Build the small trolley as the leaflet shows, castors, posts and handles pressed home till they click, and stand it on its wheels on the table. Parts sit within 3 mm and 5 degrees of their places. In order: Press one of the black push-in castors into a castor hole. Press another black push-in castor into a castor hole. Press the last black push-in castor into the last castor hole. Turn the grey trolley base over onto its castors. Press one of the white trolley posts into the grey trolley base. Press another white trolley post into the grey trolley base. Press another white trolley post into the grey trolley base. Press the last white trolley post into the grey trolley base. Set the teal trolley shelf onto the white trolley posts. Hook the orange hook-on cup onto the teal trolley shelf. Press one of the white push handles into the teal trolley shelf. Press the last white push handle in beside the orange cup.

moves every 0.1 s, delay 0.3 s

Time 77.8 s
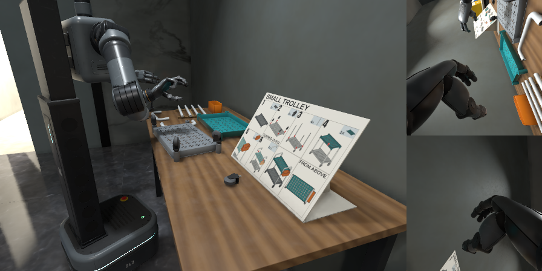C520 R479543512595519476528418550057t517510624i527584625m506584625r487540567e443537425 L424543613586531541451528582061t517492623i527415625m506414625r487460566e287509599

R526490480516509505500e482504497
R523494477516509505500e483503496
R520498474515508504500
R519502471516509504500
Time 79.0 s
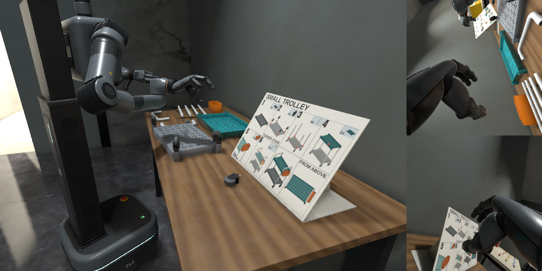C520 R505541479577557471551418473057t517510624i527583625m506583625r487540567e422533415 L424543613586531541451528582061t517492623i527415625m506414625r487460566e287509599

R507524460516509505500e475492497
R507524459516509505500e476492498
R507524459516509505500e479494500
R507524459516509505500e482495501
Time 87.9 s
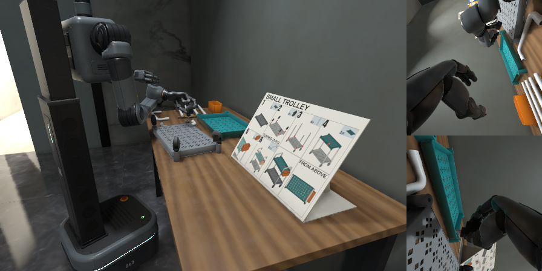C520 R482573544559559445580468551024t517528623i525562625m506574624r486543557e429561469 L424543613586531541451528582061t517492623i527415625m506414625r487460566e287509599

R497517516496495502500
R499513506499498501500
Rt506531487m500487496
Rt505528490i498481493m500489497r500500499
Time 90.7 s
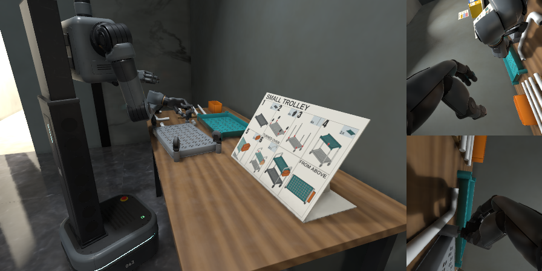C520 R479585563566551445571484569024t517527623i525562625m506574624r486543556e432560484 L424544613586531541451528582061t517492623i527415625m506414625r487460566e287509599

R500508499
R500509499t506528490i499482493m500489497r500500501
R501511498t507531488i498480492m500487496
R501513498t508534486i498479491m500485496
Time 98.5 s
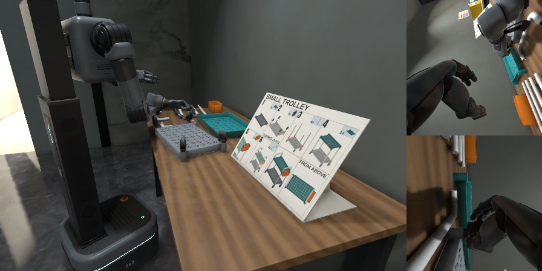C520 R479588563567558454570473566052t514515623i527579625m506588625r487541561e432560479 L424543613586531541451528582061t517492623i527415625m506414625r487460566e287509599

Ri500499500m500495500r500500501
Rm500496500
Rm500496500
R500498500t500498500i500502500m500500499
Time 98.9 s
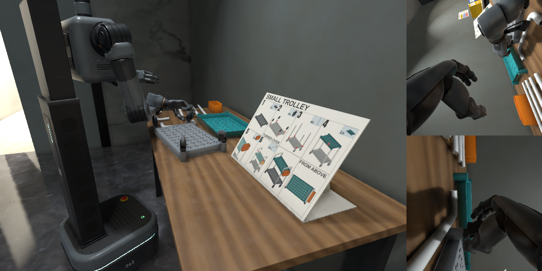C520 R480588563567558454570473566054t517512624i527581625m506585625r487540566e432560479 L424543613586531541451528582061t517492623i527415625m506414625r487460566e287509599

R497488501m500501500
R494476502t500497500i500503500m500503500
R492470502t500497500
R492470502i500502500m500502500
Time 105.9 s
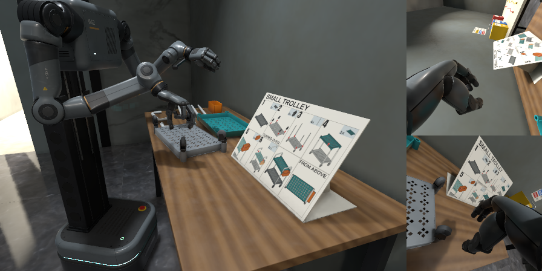C520 R482565446509598484598488482058t517510624i527584624m506584625r487540567e372548431 L516517521578562502460548579028t517475623i526431625m506431624r487460567e407538590

R501508493518497500500e493497490 L503497505491483504500
R501508493518497500500t500499500i500501500e494497489 L502498506491484503500
R500508493518497500500t500503500i500499500m500498500 L501499506492483502500
R500508493518497500500t500501500m500499500 L499500505492483501500e500503483
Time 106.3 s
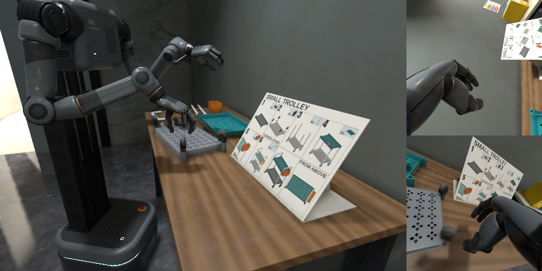C520 R482568444509599511598493484056t517511624i527583625m506583625r487540566e368547430 L518515523571569511439553560029t517476623i526430625m506430625r487460567e409544575

R501508493518497500500t500505500i500498500m500497500 L497501505491483501500e503500498
R501509494518496500500t500500499i500499500m500499500 L496503506491483500500e502500500
R501508494518496499500t500499500 L495504506492483499500e501500500
R501508493518497500500t500498500 L494505505493483498500e500500500
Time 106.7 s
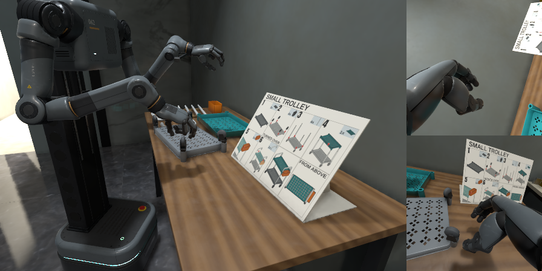C520 R482571442508592538599497487054t517512624i527582625m506582625r487540566e366546425 L518514526565574518426557535029t517476623i526430625m506430625r487460567e408547564

R501509493518497500500 L492505505493483497500e501500503
R501509494518497500500 L490506505493484495500e498501501
R500509495518497500500 L487507504494484493500e492503496
R501509495518497500500t500501500m500499500 L484509502495484493500e491502498
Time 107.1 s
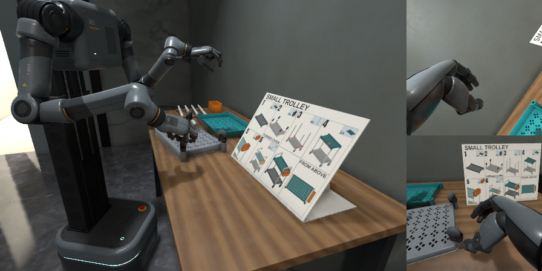C520 R482575440505579561600499493053t517512624i527582625m506581625r487540566e366544421 L516516529561576525421561507029t517476623i526430625m506430625r487460567e409546564

R501510494518497500500i500499500 L481510500496484491500e490501500
R501509494517497500500i500500499 L479511499497485489500e487501499
R501509494517497500500i500499500 L475512495498488487500
R501509495518497500500 L470513491500490485500
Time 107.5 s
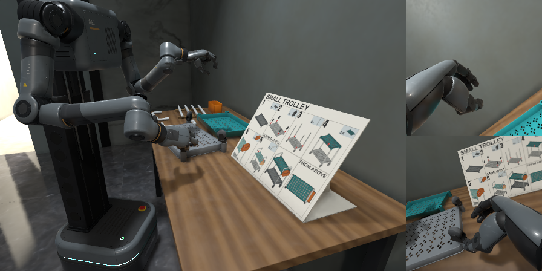C520 R483578438502559580600501498053t517512624i527582625m506581625r487540566e370544419 L510519531560573532428567482029t517476623i526430625m506430625r487460567e406547564

R501510495518497501500t500501500i500499500 L465515486503493484500
R501509495516497500500 L462515482505496483500
R500505497510498500500 L458516478506500483500
R500502500504499500500 L455517475507504485500
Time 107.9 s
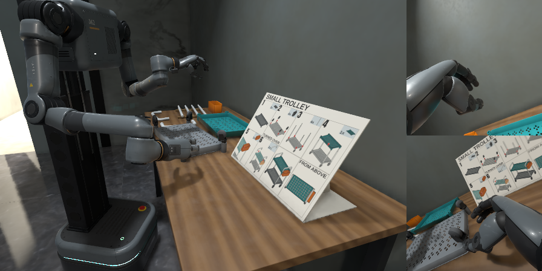C520 R483581436498539592600500502052t517513624i527581625m506580625r487540566e378544419 L501523530566564541445577468029t517476623i526430625m506430625r487460567e399548565

L454516472507508487500
L454516471508510489500
L456516471508511491500
L457517470508512491500
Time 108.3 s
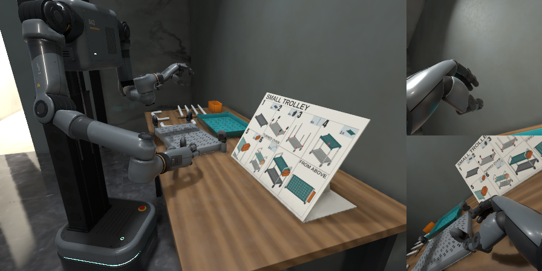C520 R483583435494520598600500506051t517513624i527580625m506580625r487540566e385544419 L482529520579539547470592474029t517476623i526430625m506430625r487460567e392547569

L457516470508512491500
L460515472507511492500
L475510483505507495500
L492504494
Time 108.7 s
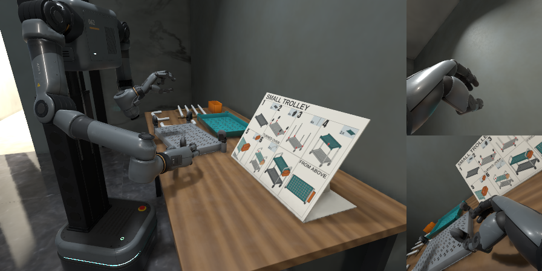C520 R483583435494521598600500506051t517513624i527580625m506580625r487540566e385544419 L463535507591520536483598488029t517476623i526430625m506430625r487460567e389546573

hold
hold
hold
hold
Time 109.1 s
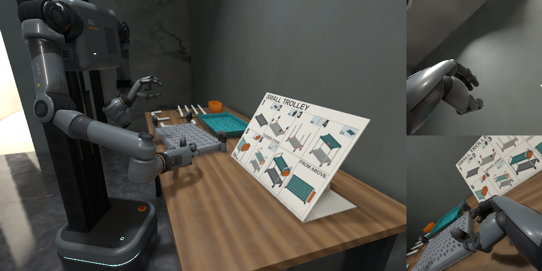C520 R483583435494521598600500506051t517513624i527580625m506580625r487540566e385544419 L452539499596510527491600497029t517476623i526430625m506430625r487460567e388546573

R500502511
R500504522
R499506527r500500501
R499506527
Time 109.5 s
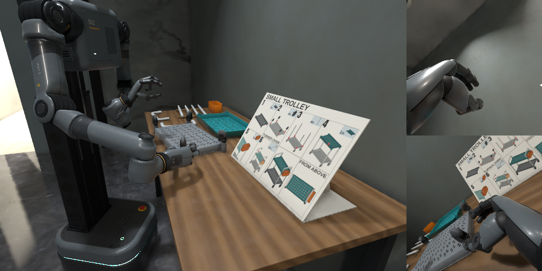C520 R483583435495521598600500506051t517513624i527580625m506580625r487540566e385544419 L452539499596510527490599497029t517476623i526430625m506430625r487460567e388546573

R499506527
R499506525t500503500i500497500m500497500
R499504517t500505500i500495500m500495500
R500501508m500495500
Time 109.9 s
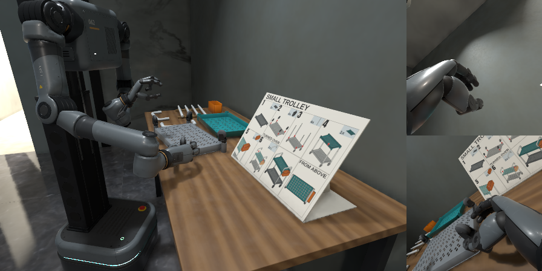C520 R483586446494521598600500506051t517513624i527580625m506580625r487540567e383546424 L452539499596510527490599497029t517476623i526430625m506430625r487460567e388546573

R500500502t500504500i500495500m500495500
Rt500504500i500495500m500495500
Rt500504500i500495500m500495500
Rt500504500i500495500m500495500
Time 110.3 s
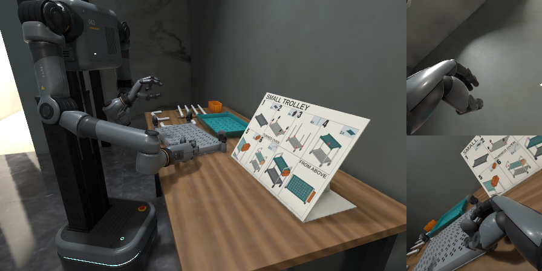C520 R483587453494521598600500506041t517518624i526575625m506575625r487540567e382547428 L452539499596510527490599497029t517476623i526430625m506430625r487460567e388546573

R500500500t500505500i500495500m500495500
Rt500505500i500495500m500495500
Rt500505500i500495500m500495500
Rt500505500i500495500m500495500
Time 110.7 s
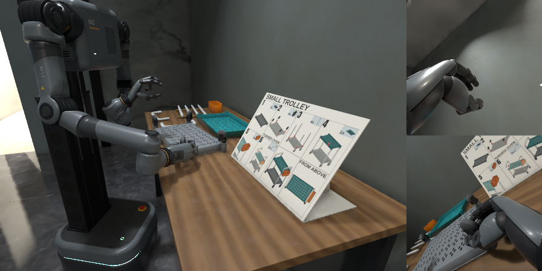C520 R483587453494521598600500506031t517522624i526569625m506569625r487540567e382547428 L452539499596510527490599497029t517476623i526430625m506430625r487460567e388546573

Rt500500499i500497500m500499500
Rt501514496i500494498m500494497r500500498
Rt503528490i499488495m500487494r500500497
R499499500t504537484i499483493m500483491r500500497
R494493500498502503500t504536485m500483492r500500497
R487486500496504507500t505535485i499482494r500500497
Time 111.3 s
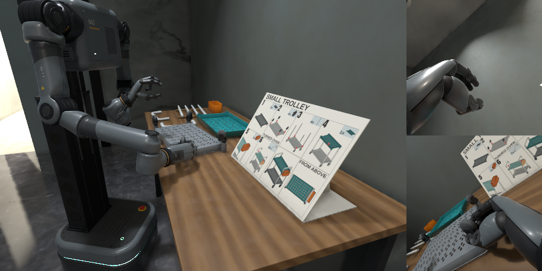C520 R483587453494521598600500506022t517526623i525564625m506564625r487540567e382547428 L452539499596510527490599497029t517476623i526430625m506430625r487460567e388546573

R479478501495506511500r500500497
R475472503494507514500r500500497
R476470504494508516500
R479470504494508516500r500501497
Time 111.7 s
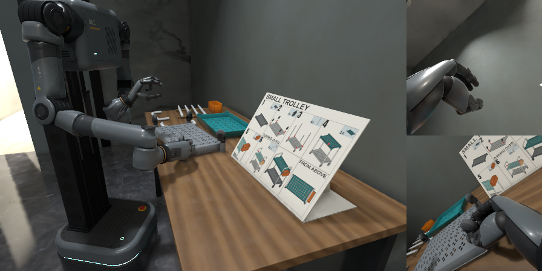C520 R480585453496524597600505503019t516528623i525563624m506564624r487540563e375547428 L452539499596510527490599497029t517476623i526430625m506430625r487460567e388546573

R484471504495508516500 L500500500
R490472504495507516500
R505474505495503517500t506535485r500501498
R520476507496501519500
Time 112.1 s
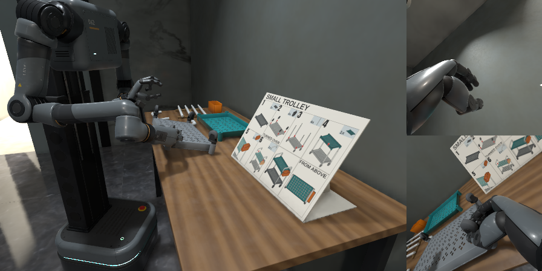C520 R471575454501531595597525491019t516528623i525563624m506564624r487541560e357544427 L452539499596510527490599497029t517476623i526430625m506430625r487460567e388546573

R530478508495500519500 L501500500
R532480508495499519500
R532481509495499518500
R532484509495500518500
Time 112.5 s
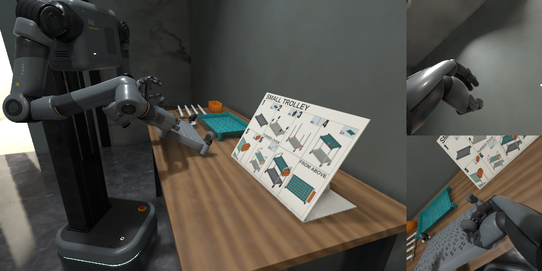C520 R471562456499540592585549480019t516528623i525563624m506564624r487542557e360544424 L452539499596510527490599497029t517476623i526430625m506430625r487460567e388546573

R533487510495500518500
R535489510495500519500
R536492510495499519500
R536494509494500518500
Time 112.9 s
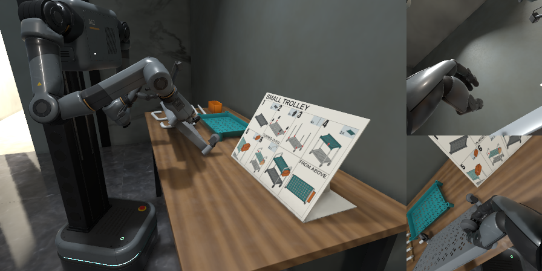C520 R485555460487545588568569475019t516528623i525563625m506564624r486542556e386543418 L452539499596510527490599497029t517476623i526430625m506430625r487460567e388546573

R535497509494500517500
R533499509495500516500
R520500506497500510500
R507500502
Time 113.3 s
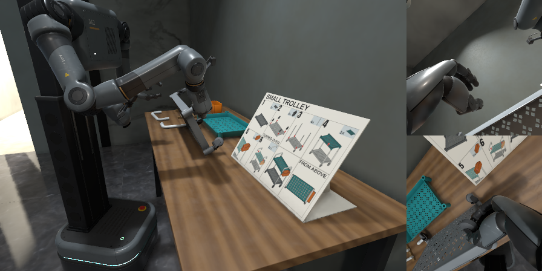C520 R500551464473546585546583470019t516528623i525563625m506563624r486542556e413534419 L452539499596510527490599497029t517476623i526430625m506430625r487460567e388546573

hold
R498499499500500500500
hold
hold
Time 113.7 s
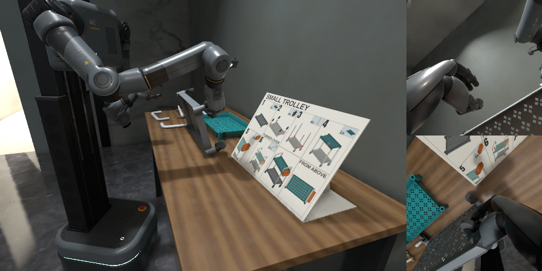C520 R509551467466545583532588466019t516528623i525563625m506564624r486542556e427525424 L452539499596510527490599497029t517476623i526430625m506430625r487460567e388546573

Rt507535485i499482493r500501500
hold
hold
hold
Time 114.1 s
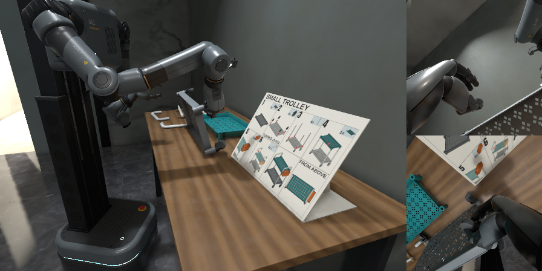C520 R509551467466545583533588466019t516528623i525563625m506564624r486542556e427525423 L452539499596510527490599497029t517476623i526430625m506430625r487460567e388546573

L515513504501500496500
L529526507502500491500
L535531509502500489500
L535529509502500490500
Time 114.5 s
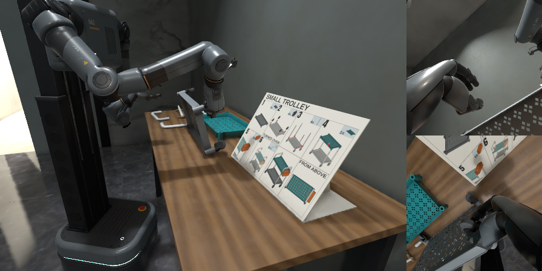C520 R508551467466545583533588466019t517528623i525563625m506564624r486543556e427525423 L452539499596510527490599497029t517476623i526430625m506430625r487460567e388546573

L532521508501500492500
L528512507501500495500
L523504506
L519499506500500500500i500501500m500501500
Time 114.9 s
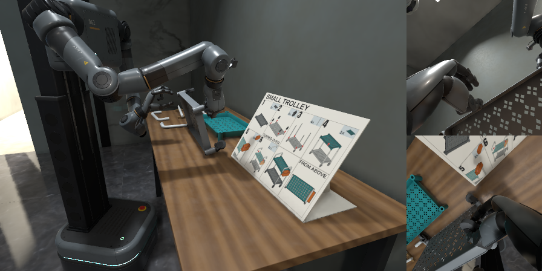C520 R509551467466545583533588466019t517528623i525563625m506564624r486543556e427525423 L466550503596495528505600500029t517476623i526430625m506430625r487460567e399547571

L516496506
L514495504500500500500t500497500i500504500m500503500
L510497503t500495500i499506500m500505500
L505499502i499507500m500505500
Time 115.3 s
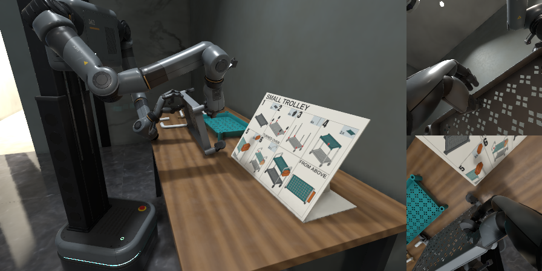C520 R508551467466545583533588466019t517528623i525563625m506564624r486543556e427525423 L477553505596490528511599501029t517476623i526430625m506430625r487460567e405546569

Lt500496500i499507499m500505500
Lt500496500i499507499m500505500
Lt500496500i500501500m500505500
Lt500496500m500506500
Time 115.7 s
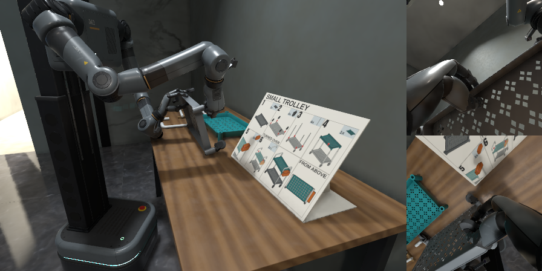C520 R508551467466545583533588466019t517528623i525563625m506564624r486543556e427525423 L481552507596489528511599501020t517472623i525436625m506435625r487460567e407546570

Lt500496500m500500499
Lt500496500m500500499
Lt500496500
Lt500496500
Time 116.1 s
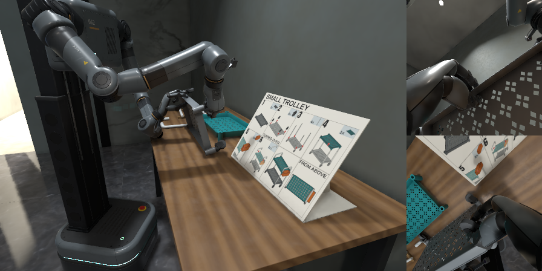C520 R508551467466545583533588466019t517528623i525563625m506564624r486543556e427525423 L481551507596489528511599501012t517467623i525438625m506439626r487460567e407546570

Lt500496500
Lt500496500
Li500503499
Rt505527490i499486495m500487494 Lt501493497i499507498m500505498r500500499
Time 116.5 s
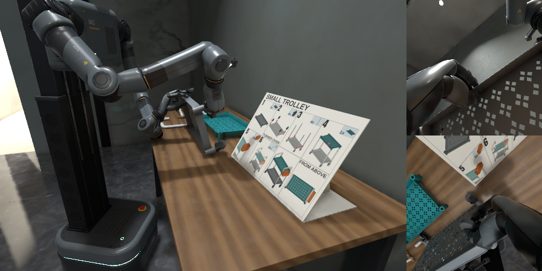C520 R508551467466545583533588466019t517528623i525563625m506564624r486543556e427525423 L481551507596489528511599501008t517463624i525438625m506438625r487460567e407546570

Rt502509498i500495499m500495499 Lt502482492i499513496m500511496r500500497
Rt500499500i500501500m500501500 Lt504472485i499518493m500516492
Rt500499500i500501500m500501500 Lt505471483i498519492m500517491r500500497
R500500501t500499500i500502500m500501500 Lt505471483r500500497
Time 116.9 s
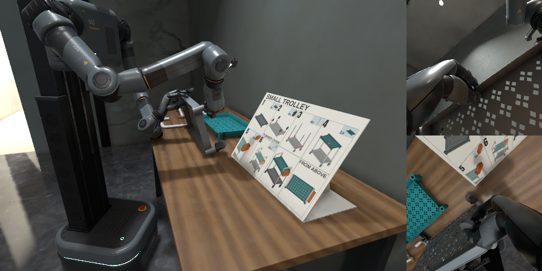C520 R508551467466545583533588466019t517528623i525563625m506564624r486543556e427525423 L481551507596489528511599501002t517458623i525439625m506439625r487460567e407546570

Rt500498500i500502500m500502500 Lm500516492r500500497
Rt501495500i501505500m500505500r500499502 Li498519492r500500497
Rt501490500i501510500m500511499r500499505 Lr500500497
Rt500489500i501512500m500512500r500499505
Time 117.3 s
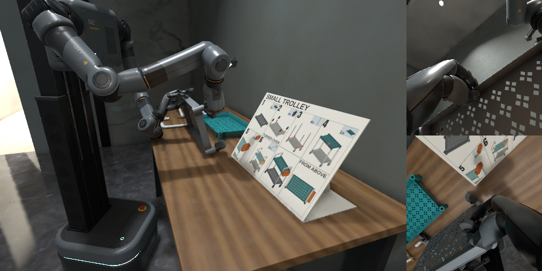C520 R508551467466545583533588466024t516526623i525565625m506566625r486543556e427525423 L481551507596489528511599501000t517455622i525441625m506441624r487460563e407546570

Rr500499505 Lt505472484r500499498
Rm500504500r500499505
Rt500499500r500499504
Rr500499503 Lr500499499
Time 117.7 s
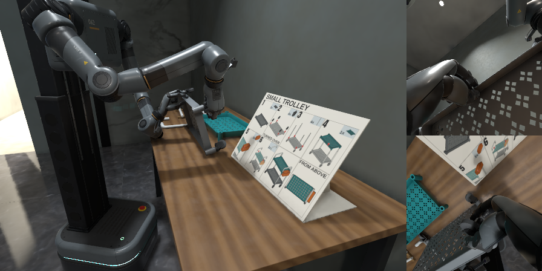C520 R508551467466545583533588466043t517517623i526575625m506576625r487542560e427525424 L481551507595489528511599501000t517455622i525441625m506441624r487460559e407546570

hold
R501499498
R505494489
R509488478e507486485
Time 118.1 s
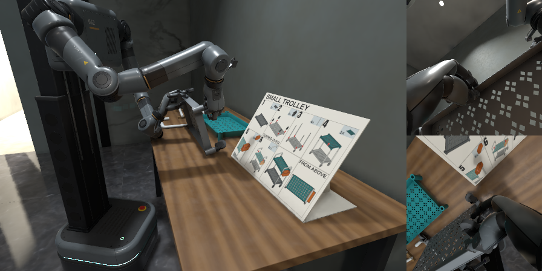C520 R508551467466545583532588466050t516513623i527580625m506580625r487540566e427525424 L481551507595489528511599501000t517455622i525441625m506441624r487458557e407546570

R509486472499500499500e507483481
R507487470497499498500e504483479
R498494471493496495500e495489475
R489501473490494492500e485499475
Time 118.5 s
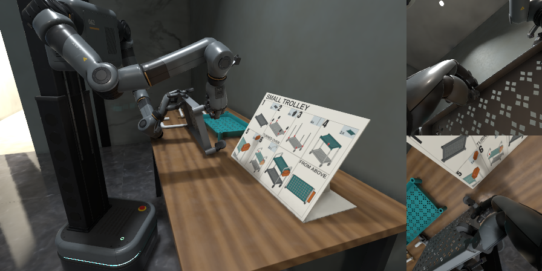C520 R511547460466545583533588466050t516513623i527580625m506580625r487540566e428522421 L481551507595489528511599501000t517455622i525441625m506441624r487458557e407546570

R483506476488493490500
R481507477487492490500
R481507478488492490500
R482507478488492490500
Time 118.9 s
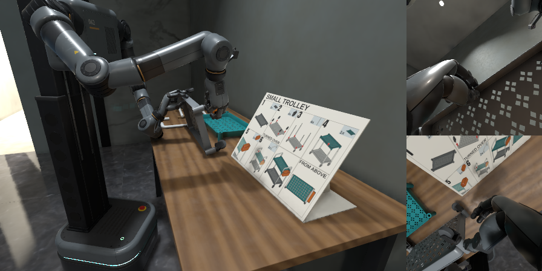C520 R509546448466557575543580458050t516513623i527580625m506580625r487540566e427518411 L481551507595489528511599501000t517455622i525441625m506441624r487458557e407546570

R482507478488492491500
R481507478488493491500
R481508479488493490500
R481508479487492490500
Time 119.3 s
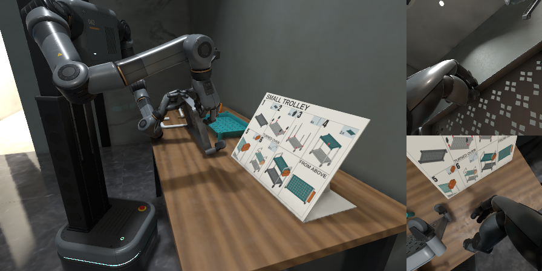C520 R501550437468575558560563450050t516513623i527580625m506580625r487540566e416521402 L481551507595489528511599501000t517455622i525441625m506441624r487458557e407546570

R481508478487492490500
R481508478488493490500
R481508478488493490500e466500488
R481508478488492491500e465499490 L500498500
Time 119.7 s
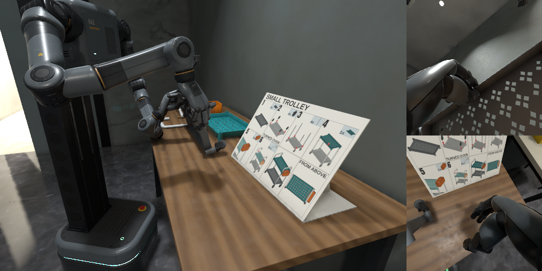C520 R493554427476589539574543448050t516513623i527580625m506580625r487540566e403522394 L481551507595489528511599501000t517455622i525441625m506441624r487458557e407546570

R481509478488492491500 L500488500
R481509478487493490500 L500478500499500501500
R480509478487493490500 L500477498498500505500
R481508480489493490500 L501482496497500510500
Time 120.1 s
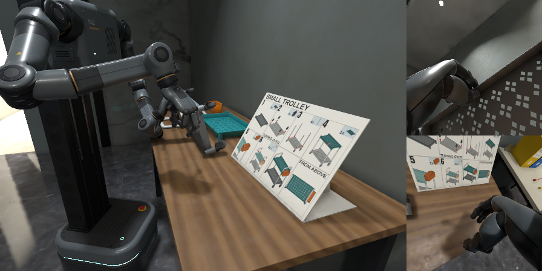C520 R485557417486597519584522451050t516513623i527580625m506580625r487540566e388521388 L481551507596489528511599501000t517456622i525442624m506441624r487458557e407546570

R488505488493495494500 L503488494496500514500
R496502496 L504494494495500515500t506474486i498519491m500517491r500499499
L504497494495500515500
L504497494496499515500
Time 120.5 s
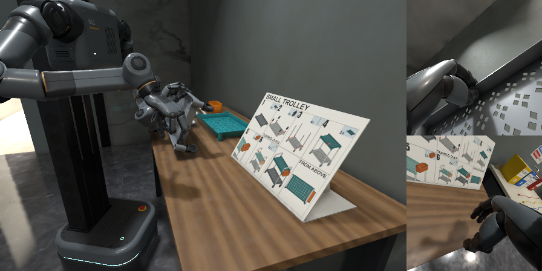C520 R478561407499600501591501458050t516513623i527580625m506580625r487540566e372518385 L482543506596501528499600498000t516454621i525441625m506441625r487458557e405545573

L503497494496499515500t506471484m500515492
R498499500 L503496494495500515500
L503497495495500515500
L504497495495500515500
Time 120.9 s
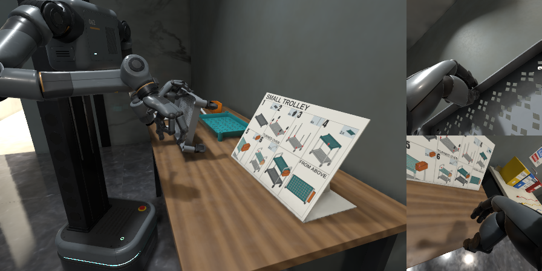C520 R478561407500600500591500458050t516513623i527580625m506580625r487540566e370517384 L484543503593526528476597491000t517456622i524442624m506442624r486457556e401546572

L504497494495500515500
R500500500 L504496494495500515500
L504497495495500516500e500502487
L504497495496500516500e509501489
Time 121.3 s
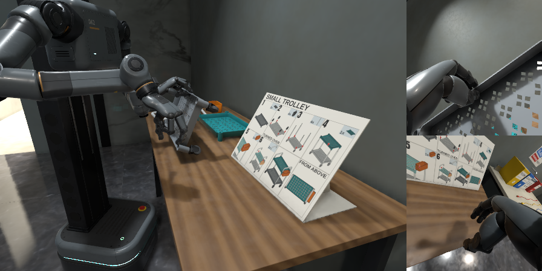C520 R478561407500600500591500458050t516513623i527580625m506580625r487540566e370517384 L485543501585546525457589485000t517456622i524442624m506442624r486457556e396547567

L505497494496500515500e513501489
L505497494495499515500e514500488
L505497494495499516500e516500488
L505497495495500516500e517499487
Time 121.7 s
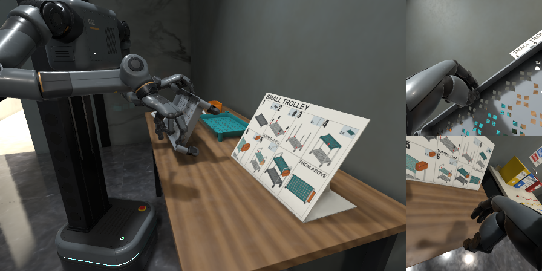C520 R478561407500600500591500458050t516513623i527580625m506580625r487540566e370517384 L487543498570568521435573479000t517458622i524443624m506443624r486457556e396548562

L505497495495500516500t506468482i499517493m500513493e518499487
L505497495495499516500e518498486
L506498495495499516500e514498482
L506498495495500516500
